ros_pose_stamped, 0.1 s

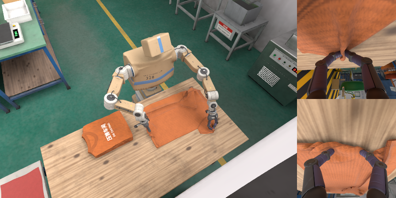R 415 -247 823, 1 24 -97, -100 4 0, 67, tips 0 -41 146, 0 43 146. L 676 237 817, 52 -3 -86, 6 100 0, 1, tips 0 1 144, 0 -16 145. Base. Camera 966 -543 2178, -49 26 -83, 46 89 1
right_pose: {position: {x: 0.4153, y: -0.2468, z: 0.8229}, orientation: {x: -0.688, y: 0.715, z: 0.086, w: 0.087}}
right_gripper: {position: 0.0672}
right_thumb: {thumb_x: 0.0000, thumb_y: -0.0407, thumb_z: 0.1462}
right_index: {index_x: 0.0000, index_y: 0.0431, index_z: 0.1464}
left_pose: {position: {x: 0.6760, y: 0.2365, z: 0.8165}, orientation: {x: 0.027, y: 0.963, z: -0.009, w: 0.269}}
left_gripper: {position: 0.0008}
left_thumb: {thumb_x: 0.0000, thumb_y: 0.0012, thumb_z: 0.1444}
left_index: {index_x: 0.0000, index_y: -0.0162, index_z: 0.1446}
base: {forward: 0.0000, left: 0.0000, turn_left: 0.000}

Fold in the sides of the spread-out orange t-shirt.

right_pose: {position: {x: 0.4155, y: -0.2645, z: 0.8234}, orientation: {x: -0.688, y: 0.715, z: 0.083, w: 0.090}}
right_gripper: {position: 0.0596}
right_thumb: {thumb_x: 0.0000, thumb_y: -0.0396, thumb_z: 0.1462}
right_index: {index_x: 0.0000, index_y: 0.0371, index_z: 0.1464}
left_pose: {position: {x: 0.6760, y: 0.2367, z: 0.8160}, orientation: {x: 0.027, y: 0.963, z: -0.009, w: 0.269}}
left_gripper: {position: 0.0000}
left_thumb: {thumb_x: 0.0000, thumb_y: -0.0275, thumb_z: 0.1231}
left_index: {index_x: 0.0000, index_y: 0.0266, index_z: 0.1164}
base: {forward: 0.0001, left: 0.0000, turn_left: 0.000}
